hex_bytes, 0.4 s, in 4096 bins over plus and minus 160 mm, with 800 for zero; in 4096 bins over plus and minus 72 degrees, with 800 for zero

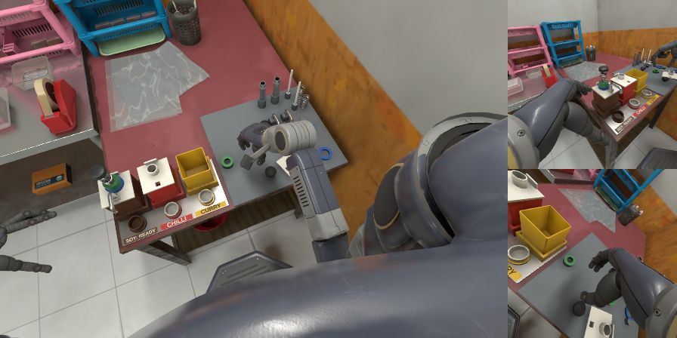R -4 633 358, -4 100 -1, -60 -1 80, 52, tips 15 13 124, 24 80 125, 6 80 125, -10 40 66, -22 39 59. L -463 572 96, 55 79 26, 8 26 -96, 96, tips 15 12 123, 21 -106 124, 4 -106 125, -13 -107 122, -28 -104 102. Base. Head -22 64. Camera 763, 0 90 44, 100 0 0

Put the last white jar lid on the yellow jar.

40C64793E8017EA9B4769800800800800800800800800800800800800800800800800800800800800800000800800800800800800800800800800800800800800800800800800800800
